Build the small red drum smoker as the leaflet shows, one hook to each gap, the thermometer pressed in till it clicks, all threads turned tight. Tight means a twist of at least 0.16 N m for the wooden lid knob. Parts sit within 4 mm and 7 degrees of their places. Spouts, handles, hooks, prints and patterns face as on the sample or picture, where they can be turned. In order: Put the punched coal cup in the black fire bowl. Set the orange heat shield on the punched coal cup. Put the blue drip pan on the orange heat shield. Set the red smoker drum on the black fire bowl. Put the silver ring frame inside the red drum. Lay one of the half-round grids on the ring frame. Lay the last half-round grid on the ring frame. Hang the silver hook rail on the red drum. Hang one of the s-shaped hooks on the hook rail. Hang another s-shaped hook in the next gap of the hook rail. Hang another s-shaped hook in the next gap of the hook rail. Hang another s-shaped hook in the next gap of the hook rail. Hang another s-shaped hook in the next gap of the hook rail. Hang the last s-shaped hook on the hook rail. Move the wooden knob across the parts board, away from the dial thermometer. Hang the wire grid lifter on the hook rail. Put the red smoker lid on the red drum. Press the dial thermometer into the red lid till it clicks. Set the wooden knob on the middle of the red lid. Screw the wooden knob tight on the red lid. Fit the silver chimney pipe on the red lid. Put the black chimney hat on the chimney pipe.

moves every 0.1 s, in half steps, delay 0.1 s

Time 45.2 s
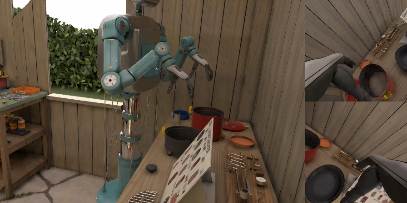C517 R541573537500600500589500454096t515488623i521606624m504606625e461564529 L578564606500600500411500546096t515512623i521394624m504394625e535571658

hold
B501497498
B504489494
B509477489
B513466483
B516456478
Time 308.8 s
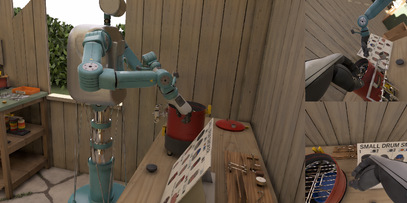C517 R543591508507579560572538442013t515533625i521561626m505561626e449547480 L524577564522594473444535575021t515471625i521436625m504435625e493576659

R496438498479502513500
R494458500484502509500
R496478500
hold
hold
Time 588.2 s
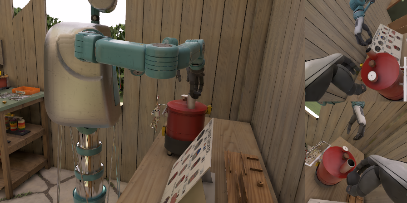C517 R555563512500600500549500587043t515518624i521576625m504577625e513522426 L549561568512598487435518573044t515483625i522424625m504424625e484557632

R499482566500504498500
R495506546500502498500
R497524524
R499526510
R500518502
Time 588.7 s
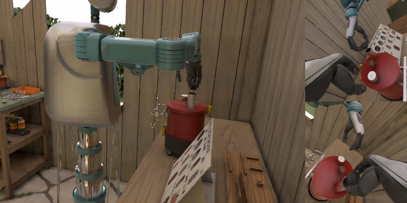C517 R554559527500600500552500585043t515518624i521576625m504577625e519519438 L549561568512598487435518573044t515483625i522424625m504424625e484557632

hold
hold
hold
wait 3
R500502498t501520496i499486497m501494499
R498506498502502502500t502528493i499481495m501492498
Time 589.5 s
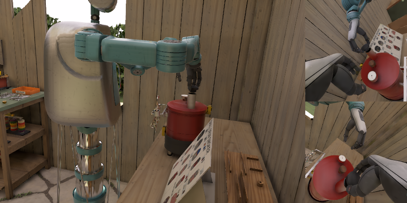C517 R554562528500600500552500585043t515518624i521576625m504577625e519520438 L549561568512598487435518573044t515483625i522424625m504424625e484557632

R498510498
R498510498502502502500t502529492i499480495m500491498
R500510500
R500510500
R500510500
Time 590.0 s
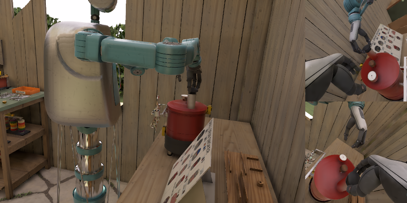C517 R554564527499600501553500585042t515519624i521575625m504577625e519522437 L549561568512598487435518573044t515483625i522424625m504424625e484557632

R500510500
R500514500500500500500
R502516498
R502514498
R502514498
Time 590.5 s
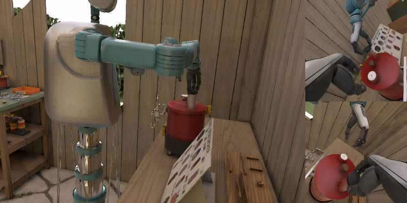C517 R554566527499600502553499585042t515519624i521575625m504576625e519523437 L549561568512598487435518573044t515483625i522424625m504424625e484557632

R500514500
R502514500
R500516498
hold
hold
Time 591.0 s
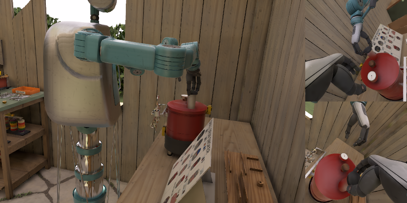C517 R554568527499600502553498585042t515519624i521575625m504576625e519524437 L549561568512598487435518573044t515483625i522424625m504424625e484557632

R502506498t504529492
R502498498t503522495i499485497m500493499
R502498500t501507499i500495499m500498500
R500498500t499499500i500501500m500501500
Rt499499500i500501500
Rt499499500i500501500m500502500
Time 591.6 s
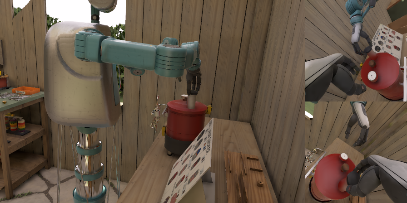C517 R554567527499600502553499585044t515517624i522576625m504577625e519524437 L549561568512598487435518573044t515483625i522424625m504424625e484557632

Rt500498500i500502500m500502500
Rt500495500i500504500m500505500
Rt500495500i499505500m500504500
Rt500497500i499503500m500501500
Ri500501500
Rt500501500
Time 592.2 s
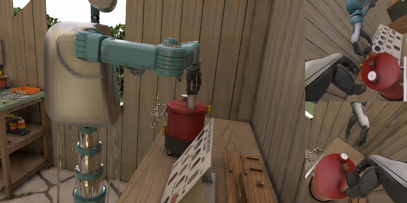C517 R554567527499600502553499585055t515512624i521582625m504581625e519523437 L549561568512598487435518573044t515483625i522424625m504424625e484557632

hold
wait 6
R500488500t500494500i500505500m500506500 L487488509502500502500t500504500i500495500m501495500
R500474500t500489500i500511500m500511500 L472478519504500502500t500510500i500489500m501489500
R500462500t500488500i500511500m500511500 L452486531506500505500t500515500i500484500m500484500
R498458498 L435504539507500507500t500513500m500487500
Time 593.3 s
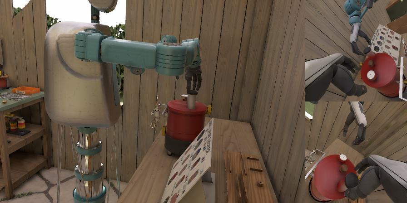C517 R554564527499600502553499585068t515506624i522589625m504588625e519522437 L546558570511599488434516574057t515489625i522417625m504417625e483555633

R491458487e495474487 L424520546507500507500
R479466469500498500500e485476468 L420530549507502507500
R462480447 L418534551507502509500
R450494430500496500500 L420536549509500509500
R443508419498496500500 L424536548509500507500
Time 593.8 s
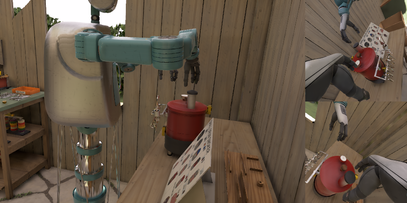C517 R548555519499600502552499585078t515500624i522593625m504593625e516517431 L525564583505600495434507575077t515500625i522407625m504407625e467555646

R441516417498496500500 L431532542507500507500
R441524417498496502500 L446522534505500507500
R441530419498494502500 L463514522
R446532423 L483508510502502502500
R451532432498496500500
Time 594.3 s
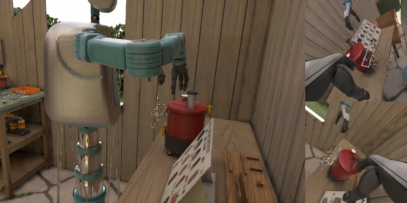C517 R533561498500600501548500587078t515500624i522593625m504593625e499520410 L510571592501600500434500575078t515500625i522407625m504407625e447548656

R463526450 L500500502
R476518465
R488510483
L502500500
R500500500
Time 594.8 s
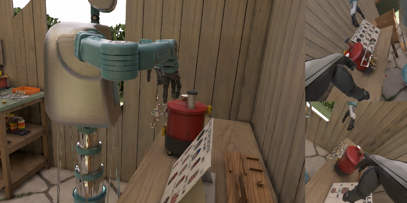C517 R526566487500600500547500588078t515500624i522593625m504593625e485521401 L510571592500600500434500575078t515500625i522407625m504407625e446547657

hold
hold
hold
hold
hold
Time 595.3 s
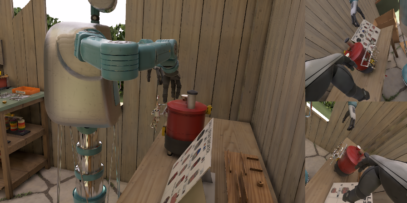C517 R526566487500600500547500588078t515500624i522593625m504593625e485521401 L510571592500600500434500575078t515500625i522407625m504407625e446547656

hold
hold
hold
hold
hold
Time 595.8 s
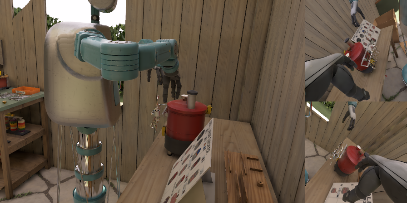C517 R526566487500600500547500588078t515500624i522593625m504593625e485521401 L510571592500600500434500575078t515500625i522407625m504407625e446548656

done
